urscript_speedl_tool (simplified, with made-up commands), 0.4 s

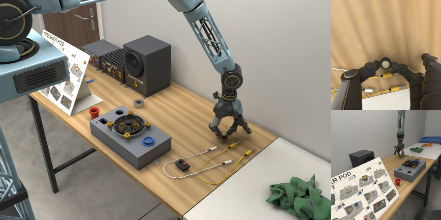R 256 954 1191, 1 100 1, 92 -1 40, 27, tips 0 -27 175, 30 102 173, 0 23 177, -30 103 174. Base. Camera 996, 0 58 82, 100 0 0

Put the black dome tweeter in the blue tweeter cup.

speedl(in_tool([0.020, -0.174, -0.120, 0.01, 0.00, 0.04]), a=5)
rq_move(236)
set_thumb([0.000, 0.000, 0.000])
set_index([0.000, -0.011, 0.003])
set_middle([0.000, 0.000, 0.000])
set_ring([0.000, 0.000, 0.000])
set_base([0.000, 0.000, 0.000])
